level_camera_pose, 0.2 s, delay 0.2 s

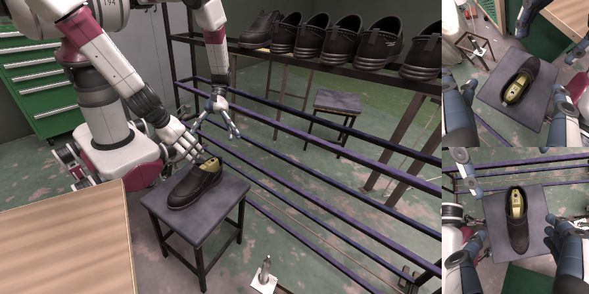R -127 427 588, 32 89 33, 70 1 -72, 103, tips 0 -61 145, 23 59 146, 0 59 146, -23 59 146. L -40 428 675, -18 70 -69, -97 -1 23, 126, tips 0 76 145, 23 -102 130, 0 -74 147, -23 -100 132. Camera 1120, -1 59 81, 100 1 0
R468607397532589533570501428103t500500500i500500500m500500500r500500500 L490607419482570431403499523126t500500500i500500500m500500500r500500500

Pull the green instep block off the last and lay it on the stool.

R468619397531589533570502428103t500499500i500501500m500501500r500501500 L490619419482570431403498524126r500497497
